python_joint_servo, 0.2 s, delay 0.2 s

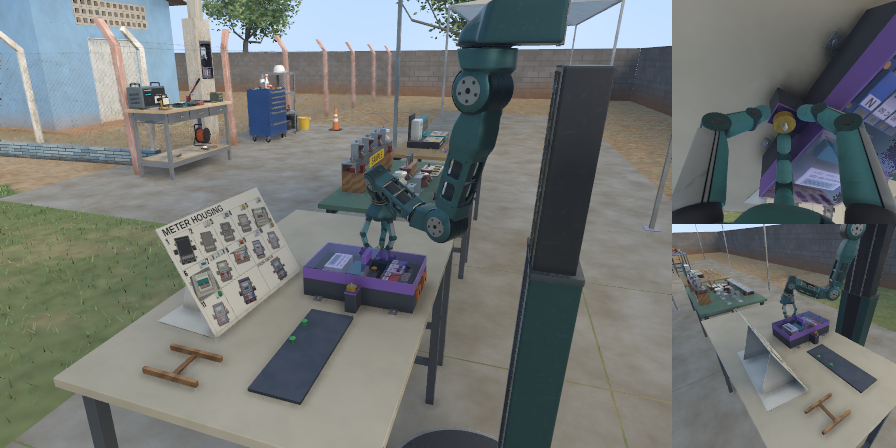R joints 29 6 108 -29 -95 -127, 361 -202 78, 0 12 -99, -1 99 12, 38, tips 0 -27 152, 23 14 152, -24 14 153. Torso joints 795. Base. Camera 7 1110 646, 34 -88 -34, -93 -36 0
arm.servo_j([0.510, 0.097, 1.884, -0.501, -1.654, -2.217])
arm.gripper.move(0.038)
arm.move_thumb(0.000, -0.027, 0.152)
arm.move_index(0.023, 0.014, 0.152)
arm.move_middle(-0.024, 0.014, 0.153)
torso.move(0.795)
base.move(0.000, 0.000, 0.000)

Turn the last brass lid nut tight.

arm.servo_j([0.510, 0.096, 1.885, -0.500, -1.656, -2.217])
arm.gripper.move(0.037)
arm.move_index(0.023, 0.013, 0.152)
arm.move_middle(-0.024, 0.013, 0.153)
